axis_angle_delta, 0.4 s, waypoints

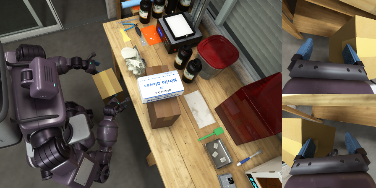R 493 35 726, 45 50 -74, 38 -86 -35, 87. L 434 331 732, 75 -11 -65, -3 -99 13, 87. Camera 415 -428 1898, 18 36 -91, 93 -36 5

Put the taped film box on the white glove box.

right position: -0.9 1.6 4.1; rotation: 0.53 0.19 0.83 1.9; gripper: 9.4
left position: 0.3 -1.4 4.1; rotation: -0.94 -0.31 0.14 1.4; gripper: 9.4
